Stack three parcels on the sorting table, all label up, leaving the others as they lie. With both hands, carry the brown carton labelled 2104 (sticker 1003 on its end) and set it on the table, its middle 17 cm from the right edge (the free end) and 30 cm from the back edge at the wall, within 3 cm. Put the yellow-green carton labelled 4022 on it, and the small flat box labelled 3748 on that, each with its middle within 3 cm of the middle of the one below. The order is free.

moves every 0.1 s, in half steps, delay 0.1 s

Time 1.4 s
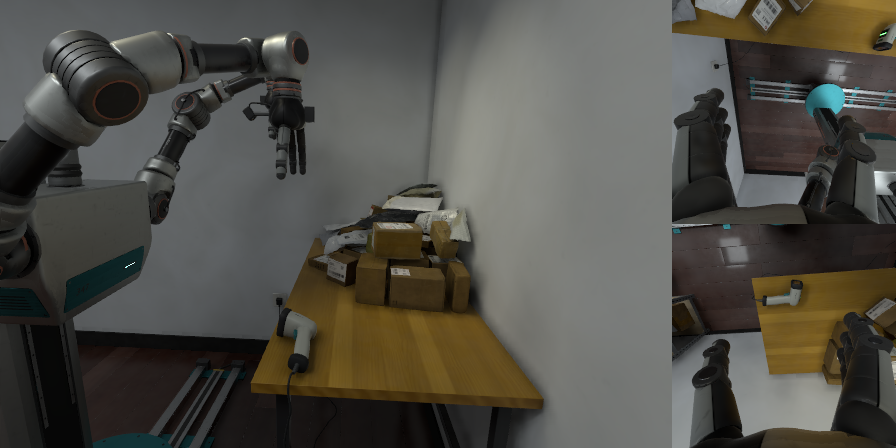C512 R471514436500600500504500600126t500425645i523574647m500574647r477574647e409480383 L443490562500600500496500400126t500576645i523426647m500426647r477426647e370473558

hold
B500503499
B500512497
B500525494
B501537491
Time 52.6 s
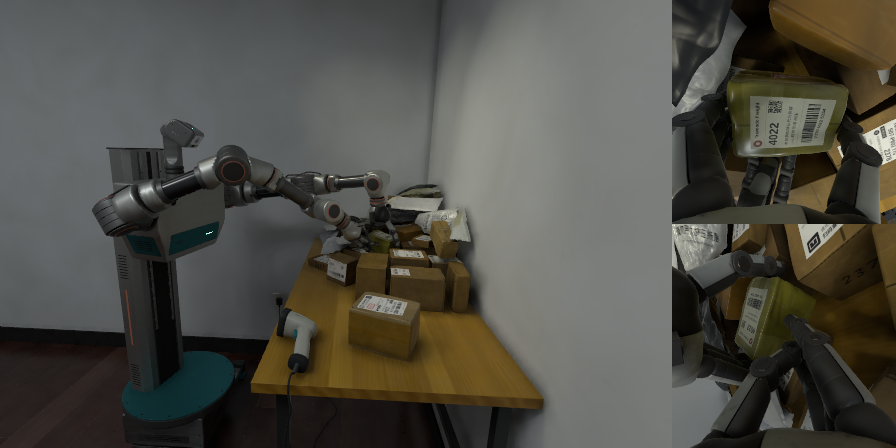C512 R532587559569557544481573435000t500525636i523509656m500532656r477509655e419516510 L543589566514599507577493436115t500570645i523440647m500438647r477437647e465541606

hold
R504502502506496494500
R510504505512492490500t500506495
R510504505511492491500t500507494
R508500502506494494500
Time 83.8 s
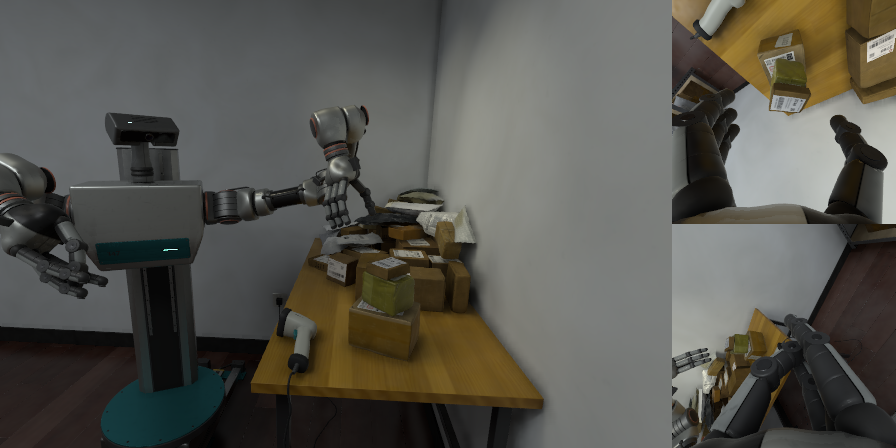C512 R403550373585548479448573456000t500525636i523509655m500533656r477509655e283495426 L511542454533592480566493575111t500565645i523438647m500437647r477437647e494535534

hold
Rm500486499
Rt500505495
hold
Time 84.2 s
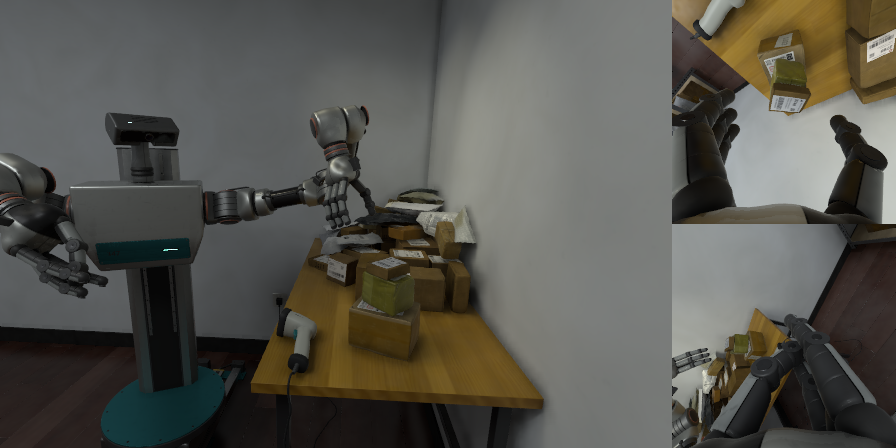C512 R403550373585548479448573456000t500525636i523509655m500533656r477509655e283495426 L511542454533593480566493575111t500565645i523438647m500437647r477437647e494535534

Rm500486500
hold
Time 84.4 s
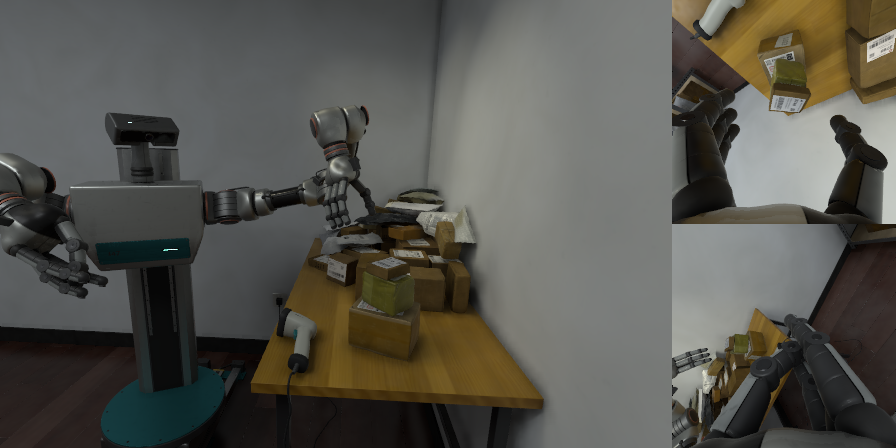C512 R403550373585548479448573456000t500525636i523509655m500533656r477509655e283495426 L511542454533593480566493575111t500565645i523438647m500437647r477437647e494535534

hold
Rm500485499
Rt500508493m500483497
Rt500508494m500486498
hold
Rt500508493m500487499
Rt500505495
Rt500505495
hold
hold
hold
Rt500506496
hold
Rt500508494m500486498
Rt500507494
Rt500506494m500486499
Rt500506494
hold
hold
hold
hold
hold
hold
Rt500507495
Rm500486498
Rt500506495
Rt500507495
Rt500509492
Rt500506495m500486499
Rt500505495
Rt500505494m500485500
hold
Rt500506495m500485499
hold
Rt500507494
Rt500507494
Rt500509492m500486498
Rt500507495
hold
hold
hold
hold
Rt500506494m500486499
hold
Rm500486500
hold
Rm500485499
hold
Rm500485498
Rm500482497
Rt500507495m500485498
Rm500486498
Rt500507494m500486499
Rt500506494m500486499
hold
hold
hold
Rt500506495
hold
hold
Rt500506496
Rt500505496
hold
Rt500505495
hold
hold
Rm500486499
hold
hold
hold
hold
hold
Rt500505496
Rm500486498
hold
hold
Rm500486499
Rt500505495
hold
Rm500486500
hold
hold
Rm500486499
Rt500507494m500486498
Rt500508494
Rt500509493m500484497
Rt500506495m500487498
Rt500507493m500487499
Rt500507494
hold
hold
Rt500507494
Rt500505495
Rt500507494
Rt500506495
hold
hold
Rt500507494m500486498
Rt500509492
Rt500507495
Rt500505496m500486499
Rt500505496
Rt500506494
Rt500505495
hold
hold
Rt500505496
hold
hold
hold
Rt500505495
Rm500486499
Rm500486500
hold
Rm500486499
Rt500506495
Rt500507494m500486498
Rt500508494m500483497
Rt500507495m500487498
Rm500487499
Rt500507494
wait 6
Rt500506495
Rm500486498
hold
Rm500486498
hold
Rm500486499
hold
Rt500506494m500486500
hold
hold
Rm500485498
hold
Rt500508494
Rt500506496
Rt500507495
Rt500505496m500486499
Rt500505495
done
